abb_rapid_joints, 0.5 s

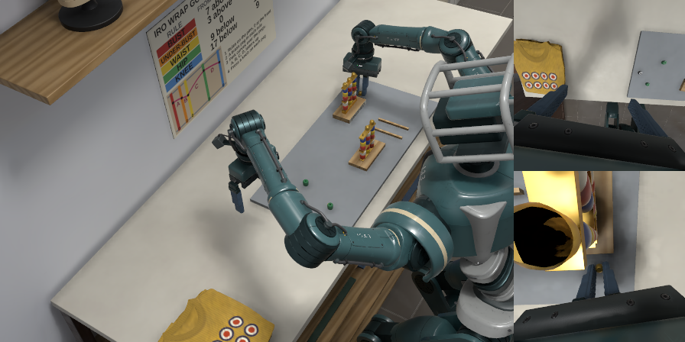R joints 103 34 -123 48 -57 80 79, 599 -333 832, -4 13 -99, 95 32 0, 14. L joints -14 130 34 95 131 -99 26, 390 342 1087, 0 0 -100, 0 -100 0, 110. Torso joints 264. Base. Camera -439 1055 2289, 52 -46 -72, -73 -68 -10
T_ROB_R: MoveAbsJ [103.1,33.7,-123.3,48.4,-56.5,80.0,78.6], vmax, fine, tool0;
T_ROB_R: g_MoveTo 13.7;
T_ROB_L: MoveAbsJ [-14.5,130.4,34.2,95.4,130.6,-98.5,26.1], vmax, fine, tool0;
T_ROB_L: g_MoveTo 110.0;
Set_torso [263.9];
Set_base [0.0,0.0,0.0];

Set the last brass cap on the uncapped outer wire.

T_ROB_R: MoveAbsJ [106.3,33.6,-122.7,48.1,-56.5,83.7,79.1], vmax, fine, tool0;
T_ROB_R: g_MoveTo 0.1;
Set_base [0.0,-0.1,0.0];
